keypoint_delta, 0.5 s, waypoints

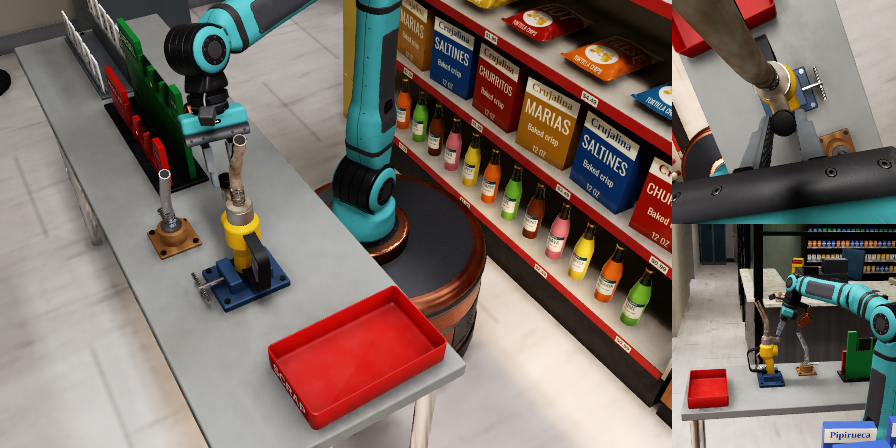R -201 753 942, 13 94 -32, -93 0 -38, 26. Camera 1789, -1 68 74, 100 1 0

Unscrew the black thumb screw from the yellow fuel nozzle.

R475500462511500590592500552
